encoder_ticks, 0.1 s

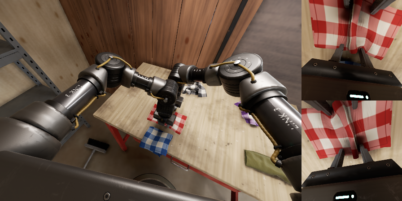R joints 91 -6 -127 62 -56 24 -1, 563 -30 835, -11 4 -99, 27 96 0, 48. L joints 84 0 -108 95 -71 -15 168, 460 -2 834, 12 -3 -99, -30 -95 -1, 48. Torso joints 754. Base. Camera 125 14 1445, 63 12 -77, 18 -98 0
3086,1981,602,2759,1407,2324,2034,48,3006,2043,816,3132,1239,1883,3957,48,754,0,0,2048

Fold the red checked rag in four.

3083,1980,600,2754,1408,2326,2032,47,3005,2043,815,3129,1240,1883,3955,48,754,0,0,2048
